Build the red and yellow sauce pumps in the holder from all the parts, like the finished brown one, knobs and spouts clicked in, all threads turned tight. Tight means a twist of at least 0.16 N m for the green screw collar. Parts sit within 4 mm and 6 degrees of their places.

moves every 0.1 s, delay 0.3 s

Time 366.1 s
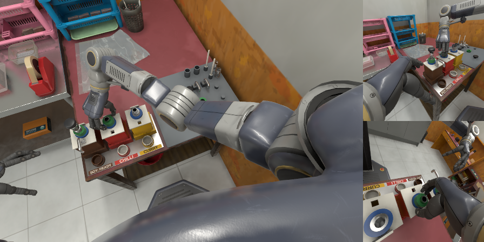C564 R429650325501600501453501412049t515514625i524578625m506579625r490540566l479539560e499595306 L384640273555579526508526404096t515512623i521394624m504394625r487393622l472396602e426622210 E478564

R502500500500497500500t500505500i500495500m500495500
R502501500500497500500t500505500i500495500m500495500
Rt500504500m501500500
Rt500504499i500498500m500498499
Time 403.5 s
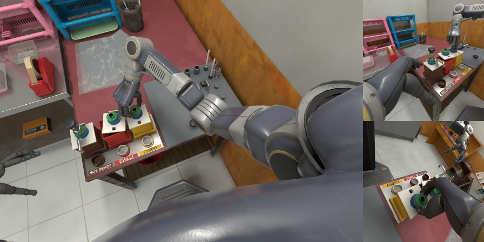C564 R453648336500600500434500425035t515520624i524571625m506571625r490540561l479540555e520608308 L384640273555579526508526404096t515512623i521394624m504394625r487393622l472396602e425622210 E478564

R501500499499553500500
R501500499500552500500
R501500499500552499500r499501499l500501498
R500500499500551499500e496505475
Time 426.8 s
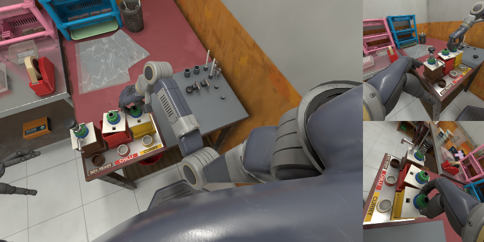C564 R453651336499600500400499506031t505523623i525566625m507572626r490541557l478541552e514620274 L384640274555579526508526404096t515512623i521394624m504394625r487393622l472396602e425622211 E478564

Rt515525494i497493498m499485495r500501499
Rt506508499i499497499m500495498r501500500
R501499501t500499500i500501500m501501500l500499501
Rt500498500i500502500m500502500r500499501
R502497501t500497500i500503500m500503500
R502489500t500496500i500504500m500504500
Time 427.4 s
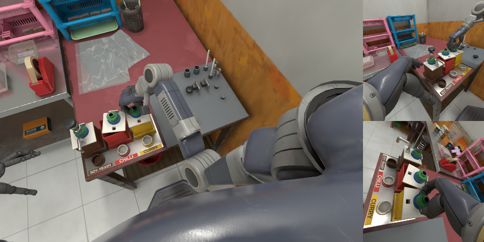C564 R453650336499600500400499509031t505523623i526566625m507572626r490543556l478542551e516621273 L384640274555579526508526404096t515512623i521394624m504394625r487393622l472396602e425622211 E478564

R501481499t505489500i500513500m500511499r500498503l500500502
R499477498500498500500t508490501i498513501m499508500r500499506l500500503
R497476497500495500500t508493501l501499503
R494481496500491500500t506498501m499500500r500500503l502497504
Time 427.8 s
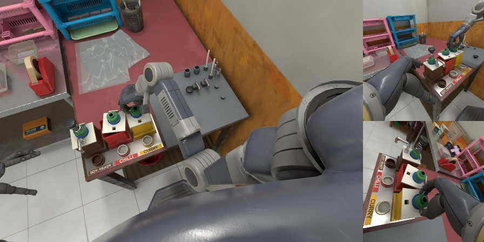C564 R454648336499600500401499510039t504519623i526570625m507576626r490542557l478541552e515620273 L384640273555579526508526404096t515512623i521394624m504394625r487393622l472396602e426622210 E478564

R491487496500488500500r500500502l501498503
R488491495500485500500t502501500r500500502l501499503
R486492494500483500500
R486494495500483500500r500500502e483487512
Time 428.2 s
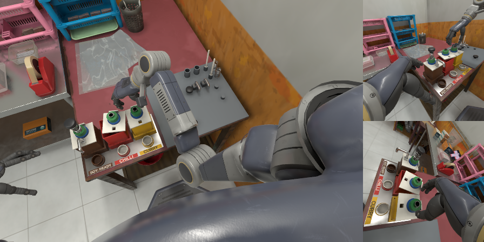C564 R452639335499600500400499503059t513509624i524583626m506584626r490540563l479540555e511618276 L384640273555579526508526404096t515512623i521394624m504394625r487393622l472396602e426622211 E478564

R486495495500483500500l500500501
R485496494500482500500
R486498494500483500500
R486500494500483501500
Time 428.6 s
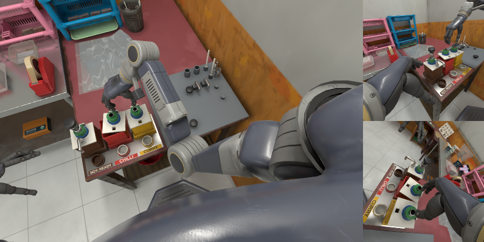C564 R444635333500600500403500475057t515510624i524583626m506583626r490540565l479539558e503612282 L384640273555579526508526404096t515512623i521394624m504394625r487393622l472396602e426622210 E478564

R486502494500483501500
R487505495500484500500
R489508495500486500500
R492511497500490501500
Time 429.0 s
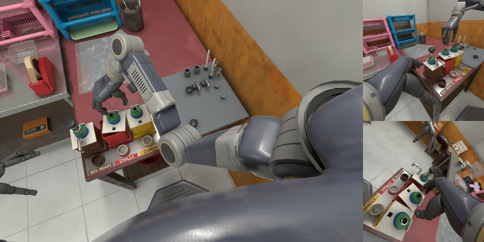C564 R437635331500600500414500450057t515510624i524583626m506583626r490540566l479539559e498606288 L384640273555579526508526404096t515512623i521394624m504394625r487393622l472396602e426622210 E478564

R495512498500494501500
R499508498500497500500
R501503499
hold
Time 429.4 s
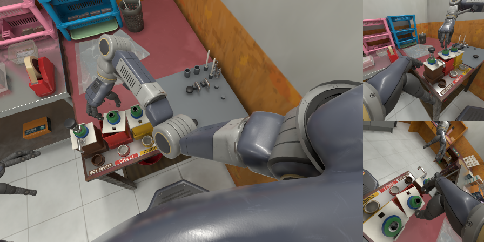C564 R433639329500600500424500435057t515510624i524583626m506583626r490540566l479539559e497603291 L384640273555579526508526404096t515512623i521394624m504394625r487393622l472396602e426622210 E478564

hold
hold
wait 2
R502499499
hold
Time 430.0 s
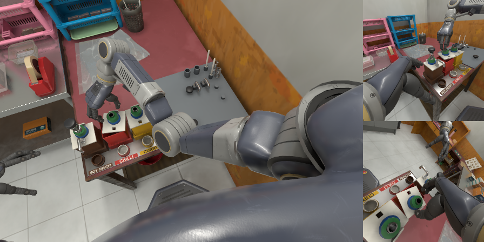C564 R432641329500600500426500433057t515510624i524583626m506583626r490540566l479539559e496603292 L384640273555579526508526404096t515512623i521394624m504394625r487393622l472396602e426622210 E478564

hold
R502506498500499501500t500504500i500496500m500496500
R502513498t500505500m500495500
R502515499501499500500i500495500m500495500
R502512499t500504500i500494500m500495500
R501508499500500500500t500504500i500494500m500495500
R501504500t500504500i500494500m500495500
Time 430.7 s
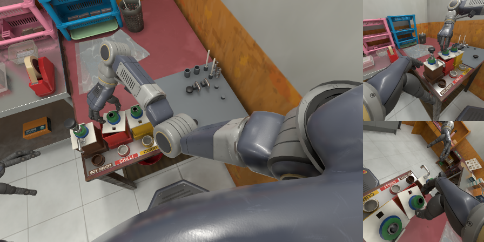C564 R432644328500600500426499433052t515513624i524580626m506580626r490540566l479539559e497604291 L384640273555579526508526404096t515512623i521394624m504394625r487393622l472396602e426622210 E478564

Rt500504500i500493500m500495500
Rt500504500i500493500m500495500
Rt500504500i500493500m500494500
Ri499497499m500498499
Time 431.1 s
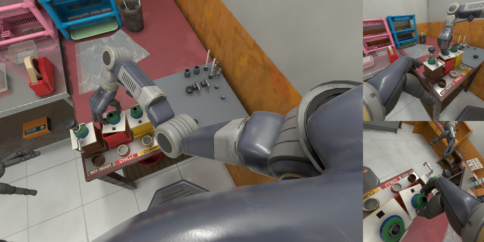C564 R432648329500600500427500432041t515518624i524574626m506574626r490540566l479539559e498604291 L384640273555579526508526404096t515512623i521394624m504394625r487393622l472396602e426622210 E478564

Rt501511498i499495498m500496498r500500498l500501499
Rt502519496i498492497m500494497r500500497l501500497
Rt502520495i499491497m500492497
Rt502520495i499489497m500491497r500500497l501500497
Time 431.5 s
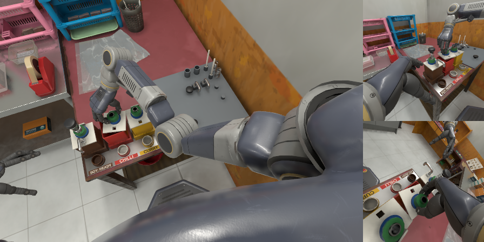C564 R432648329500600500427500432036t515518625i524569626m506570626r490540566l479539559e498604291 L384640273555579526508526404096t515512623i521394624m504394625r487393622l472396602e426622210 E478564

R501497499i499489498r500500497l500500497
R501495499
R501494499r499500497l500500498
R501493499t501513497i498491498m500493498l500501498
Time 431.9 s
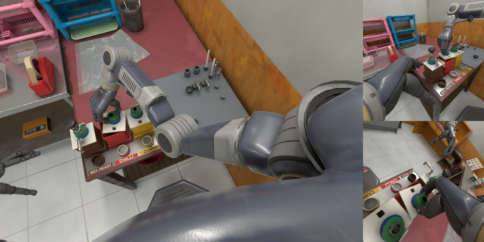C564 R433648329500600500427500432034t515521624i525569625m506570625r491540562l480539556e498604291 L384640273555579526508526404096t515512623i521394624m504394625r487393622l472396602e426622210 E478564

R499494497501495502500t501514497r500501497
R497495494502490503500t501516497i498490498m500492498r500501498
R496496493502489504500t502519496i498490497l500501499
R496497494502489504500t502520495i499489497m500491497r500501499
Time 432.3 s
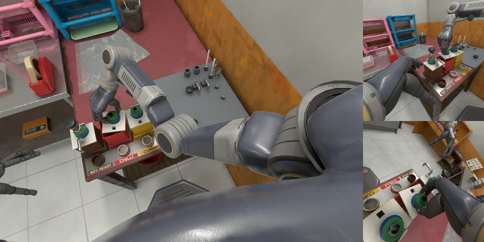C564 R433647328500600500427500432034t515521624i525569626m506570625r490540559l479539553e498604291 L384640273555579526508526404096t515512623i521394624m504394625r487393622l472396602e426622210 E478564

R496497494502489503500l500501499
R497497495502491503500r500501499l500501499
R499497496501494503500
hold
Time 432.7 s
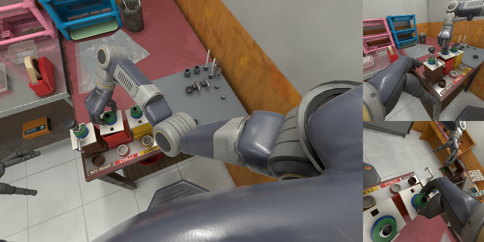C564 R430646326494600503439499421034t515520624i524569626m506570625r490541557l478541552e497603292 L384640273555579526508526404096t515512623i521394624m504394625r487393622l472396602e426622210 E478564

R501498499500499500500t502519496r499501499
hold
hold
hold
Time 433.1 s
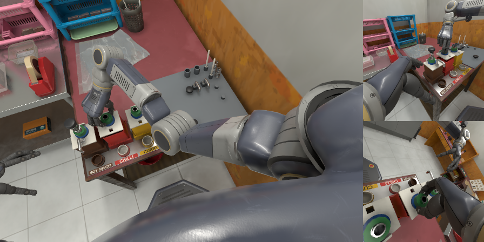C564 R429645325491599504447498416034t515520624i525569626m506570625r490542556l478541551e496602292 L384640273555579526508526404096t515512623i521394624m504394625r487393622l472396602e426622210 E478564

R501501499499502501500
R501504499499503501500
R501505499499502501500
R502504499
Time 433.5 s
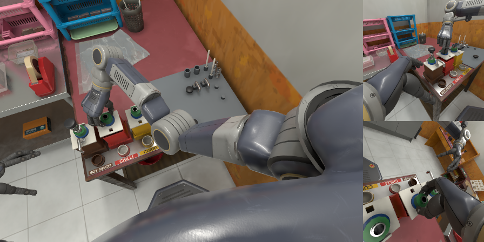C564 R429645325491600504447498415034t515520624i525569626m506570625r490543556l478542551e496601293 L384640273555579526508526404096t515512623i521394624m504394625r487393622l472396602e426622210 E478564

R505502498
R506501498
R503502499499500496500
R500504501497500493500
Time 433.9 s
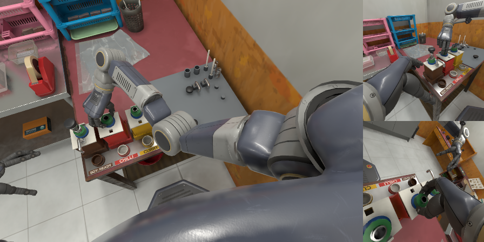C564 R428648325490599502445496417034t515520624i525569626m506570625r490543556l478542551e497602292 L384640273555579526508526404096t515512623i521394624m504394625r487393622l472396602e426622210 E478564

R498504502497500494500
R498502501499500496500
R499500501500500498500
hold
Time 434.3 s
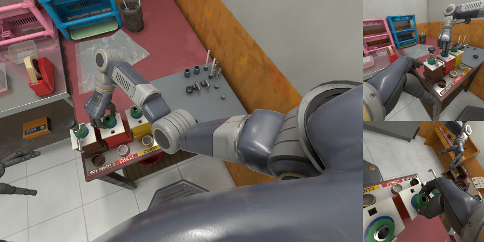C564 R429649325495600500444498417034t515520624i525569626m506570625r490543556l478542551e496600294 L384640273555579526508526404096t515512623i521394624m504394625r487393622l472396602e426622210 E478564

hold
R501500499
hold
hold
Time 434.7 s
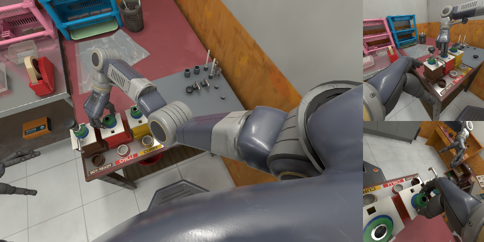C564 R428650325500600499444499417034t515520624i525569626m506570625r490543556l478542551e494597297 L384640273555579526508526404096t515512623i521394624m504394625r487393622l472396602e426622210 E478564

R501500500500506500500t502522495i497488497m500491497
R501501500500512500500t503524494m500490497
R502501499500513500500i497487497
R501501499500513500500e503510487
R501501500500514500500t507524494
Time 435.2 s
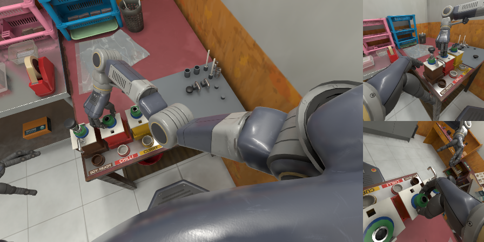C564 R428650325500600499439499421033t514520624i525569626m506570625r490543556l478542551e494598296 L384640273555579526508526404096t515512623i521394624m504394625r487393622l472396602e426622210 E478564

R501501501500514500500t509524494
R500501501500509500500t511524494m499489496
R500501501
Rt514524494
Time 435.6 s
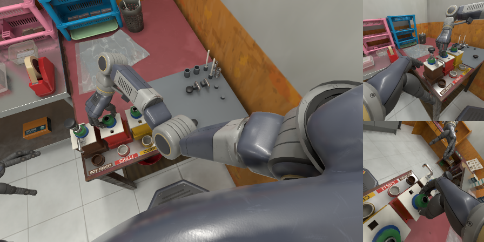C564 R428650325499600499425499434033t509521624i525568626m507570625r490543556l478542551e496603290 L384640273555579526508526404096t515512623i521394624m504394625r487393622l472396602e425622211 E478564

hold
R500502500t512518496i498491497m499491497
R500501500t504506499i499497499m500497499
Rt500499500i500501500m500501500
R500500500t500498500i499503500m500503500
R501498500t500497500i499503500m500504500
R502494500t500496500i500504500m500505500
R502491499t503494500i499511500m500507500r500500503l500499504
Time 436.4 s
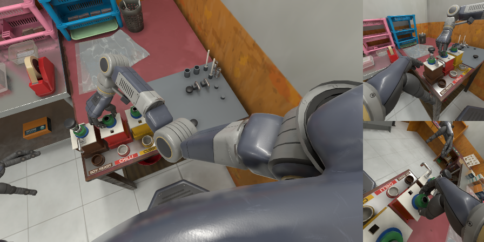C564 R428650325499600499422499437034t508520623i526568625m506571625r490543556l478542551e497605289 L384640273555579526508526404096t515512623i521394624m504394625r487393622l472396602e425622211 E478564

R501493499t505497501i499509500m500505500r500499504l500499503
Rt505499501i499505500r500498507l501498506
Rt504500501r500499504l500500503
Rr500501504l500500503
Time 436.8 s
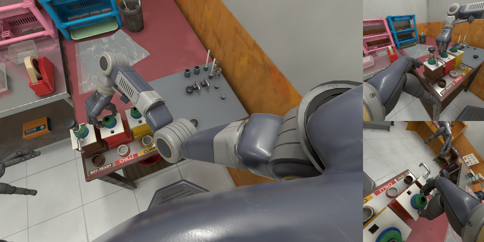C564 R428648325499600499421499438044t509515624i525574626m506576625r490543556l478541551e497605288 L384640273555579526508526404096t515512623i521394624m504394625r487393622l472396602e426622210 E478564

Rr500500502l500500501
Rt501498500i499504500m499496498
Rt500490501i496513501m499479488
Rt500481500i495521500m499467469r500499501l501499501
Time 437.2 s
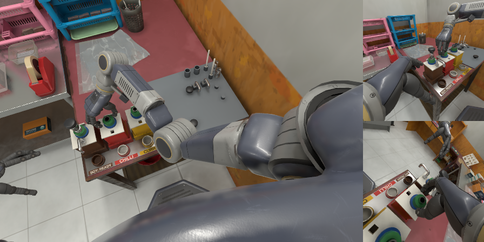C564 R428648325499600499421499438050t514514625i524579626m506579625r490541563l478540557e497605289 L384640273555579526508526404096t515512623i521394624m504394625r487393622l472396602e426622210 E478564

Rt500477498i494520498m500470460l501500501
Ri494513497m501484466r500500502l501500502
Ri496506498m501497479
Rm501500490r500500501
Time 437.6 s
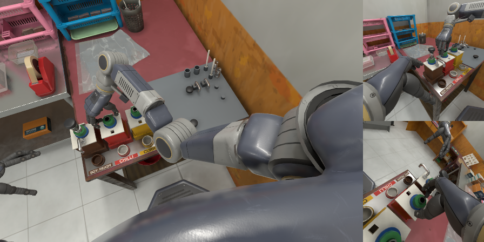C564 R428648325499600499421499438056t515505626i521592627m505559613r490541564l478540557e497605289 L384640273555579526508526404096t515512623i521394624m504394625r487393622l472396602e426622210 E478564

Rm500500495
R502498499t500509501i500496501
R502490499t500517502i500489502
R502481500t500516501i500489501
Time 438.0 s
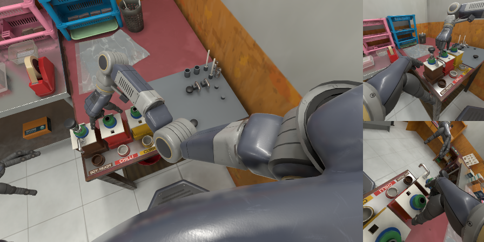C564 R428648325499600499421499438071t515489623i515606624m506544576r490541566l479539559e497605289 L384640273555579526508526404096t515512623i521394624m504394625r487393622l472396602e426622210 E478564

R506476503500501500500t500512500i500486500
R511477507500502500500t500510500i500489500
R520483514500504500500t500513500i500488500
R530491520500507500500t500514500i500487500
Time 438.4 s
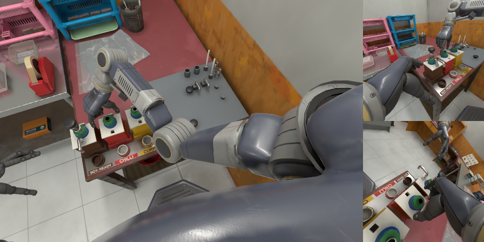C564 R428644325499600499421499438052t515502625i515596626m506543575r490540566l479539559e497604289 L384640273555579526508526404096t515512623i521394624m504394625r487393622l472396602e426622210 E478564

R537499525500508500500i500488500
R541503528500509500500t500498500i500499500e512507506
R542505529500509500500t500504499i500494499m500500499r500500499l500500499
R542507529500509499500t500501500i500496500m500501500r501500500l500499500
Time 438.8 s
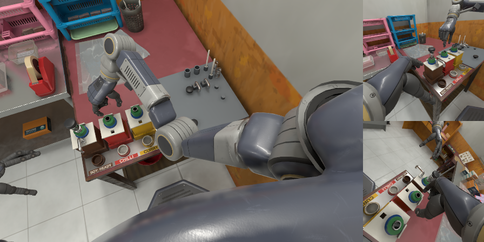C564 R437637332499600499417499444030t515516625i515581625m506543575r490540566l479539559e499606290 L384640273555579526508526404096t515512623i521394624m504394625r487393622l472396602e426622211 E478564

R542510529500509499500t500505499i500494499m500500499r500500499
R541511529501510500500t501512498i501487498m500500497r500500498l500500498
R541512529501510500500t500502500i500498500m500500501r499500500l501500500
R541513529500509499500t501509499i501491499m500500499r500500499l500501499
